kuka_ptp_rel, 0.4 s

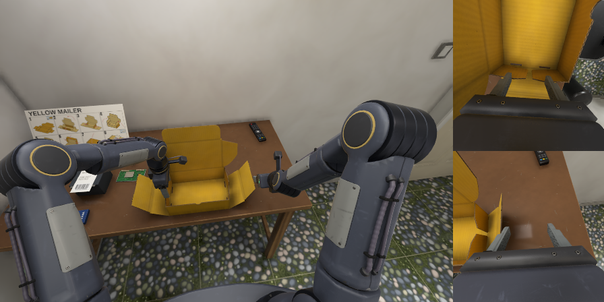R joints -4 35 -13 122 12 -21 -25, 524 -239 114, 67 0 -74, -1 -100 -1, 80. L joints 5 52 15 82 -41 54 -58, 554 165 86, 3 1 -100, -100 -1 -3, 71. Torso joints 569. Base. Camera 51 -12 765, 70 -9 -71, -13 -99 0

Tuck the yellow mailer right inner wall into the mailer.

R: PTP_REL {A1 -18.18, A2 1.87, A3 -7.32, A4 0.00, A5 15.99, A6 1.18, A7 -3.16}
R: GRIP(79.9)
L: GRIP(72.0)
